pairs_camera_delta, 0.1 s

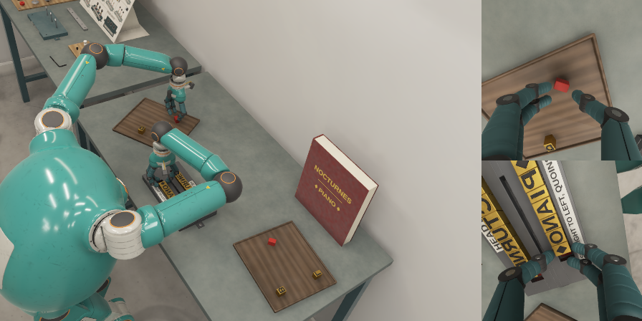R -279 71 1705, -12 69 71, -95 12 -27, 22, tips 0 -20 145, 12 23 147, -12 15 144. L -263 -188 1950, -13 69 71, 64 61 -47, 30, tips 0 24 145, 12 -23 146, -12 -23 147. Base. Camera 1336, 12 -69 -71

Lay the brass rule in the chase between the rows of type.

R: position x=+0 y=+0 z=+0 grip=+4 thumb thumb_x=+0 thumb_y=-3 thumb_z=+0 index index_x=+0 index_y=+1 index_z=+0 middle middle_x=+0 middle_y=+4 middle_z=+2 | L: grip=+1 thumb thumb_x=+0 thumb_y=+1 thumb_z=+0 index index_x=+0 index_y=+0 index_z=+0 middle middle_x=+0 middle_y=+0 middle_z=+0 | base forward=+0 left=+0 turn_left=+0.0
